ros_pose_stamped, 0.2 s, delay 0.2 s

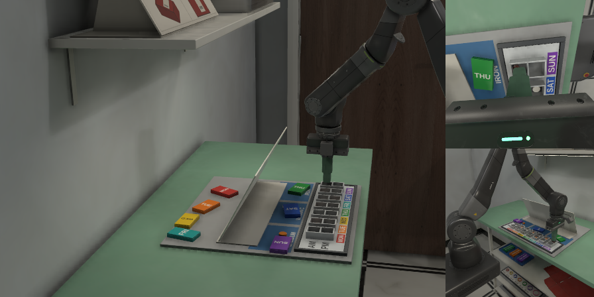R 483 -215 49, 0 0 -100, -100 2 0, 0. Base. Camera 350 1448 645, 24 -93 -29, -97 -24 -3
pose: {position: {x: 0.4832, y: -0.2150, z: 0.0494}, orientation: {x: -0.700, y: 0.715, z: -0.001, w: 0.001}}
gripper: {position: 0.0000}
base: {forward: 0.0000, left: 0.0000, turn_left: 0.000}

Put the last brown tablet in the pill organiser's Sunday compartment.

pose: {position: {x: 0.4835, y: -0.2144, z: 0.0497}, orientation: {x: -0.577, y: 0.817, z: 0.000, w: 0.000}}
gripper: {position: 0.0004}
